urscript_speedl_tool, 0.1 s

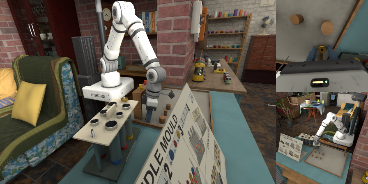R 35 391 589, -17 98 1, -7 0 -100, 38. Base. Camera 416, -2 39 92, 100 5 0

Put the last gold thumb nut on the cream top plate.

speedl(in_tool([0.000, 0.000, 0.000, 0.00, 0.00, 0.00]), a=5)
rq_move(254)
set_base([0.000, 0.000, 0.00])
